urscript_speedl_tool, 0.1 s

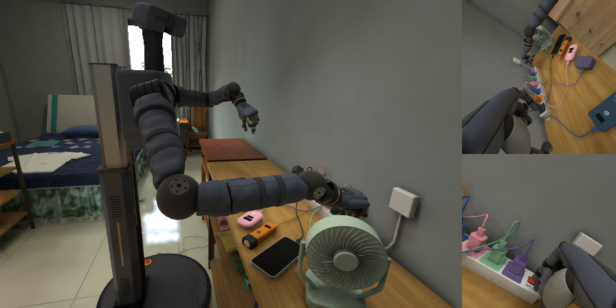R 358 352 597, 36 90 24, 89 -41 21, 0, tips 21 44 80, 17 48 125, 6 43 75, -10 40 66, -21 35 61. L 93 194 1062, 30 95 8, -37 4 93, 40, tips 15 -9 115, 15 -84 116, 7 -44 74, -10 -40 66, -22 -39 59. Base. Camera 442, 1 28 96, 100 -3 0

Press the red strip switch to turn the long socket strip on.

speedl(in_tool([-0.053, 0.048, 0.020, -0.30, -0.33, 0.09]), a=5) # right
rq_move(255) # right
set_thumb([0.000, 0.000, 0.000]) # right
set_index([0.000, 0.000, 0.000]) # right
set_middle([0.000, 0.000, 0.000]) # right
set_ring([0.000, 0.000, 0.000]) # right
set_little([0.000, 0.000, 0.000]) # right
speedl(in_tool([-0.008, 0.213, -0.038, -0.09, 0.32, -0.06]), a=5) # left
rq_move(149) # left
set_thumb([0.000, 0.000, 0.000]) # left
set_index([0.000, 0.000, 0.000]) # left
set_middle([0.000, 0.000, 0.000]) # left
set_ring([0.000, 0.000, 0.000]) # left
set_little([0.000, 0.000, 0.000]) # left
set_base([0.000, 0.000, 0.00])
